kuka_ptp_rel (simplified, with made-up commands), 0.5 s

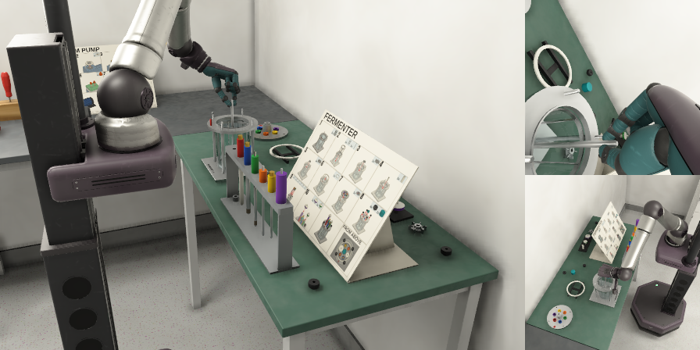R joints -54 47 21 87 -72 73 91, 396 409 230, 16 -46 -87, 98 16 10, 0, tips 15 36 124, 16 53 126, 6 45 62, -10 43 56, -22 41 51. Torso joints 801. Base. Camera 33 -1090 711, 27 86 -43, 96 -30 0

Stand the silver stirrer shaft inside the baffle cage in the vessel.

PTP_REL {A1 -0.42, A2 1.31, A3 -0.57, A4 0.01, A5 -0.53, A6 -0.70, A7 1.26}
GRIP(0.4)
